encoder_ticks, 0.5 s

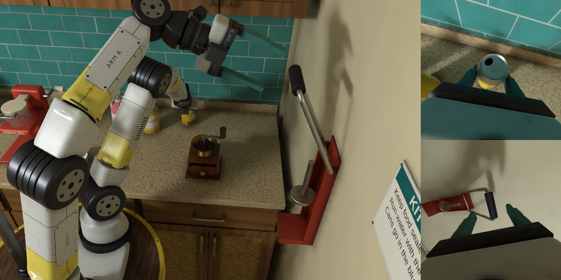R joints -44 11 21 61 -66 77 -36, 537 132 663, 93 0 -37, 37 0 93, 81. L joints 40 26 -35 107 -51 5 74, 267 793 75, 0 67 -74, 100 1 1, 64. Camera 465 -549 1026, -5 77 -64, 100 8 2
1544,2175,2292,2745,1294,2926,1642,81,2505,2343,1652,3263,1469,2109,2887,64

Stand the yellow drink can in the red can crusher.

1545,2174,2292,2746,1294,2926,1642,81,2473,2261,1656,3291,1464,2172,2865,61
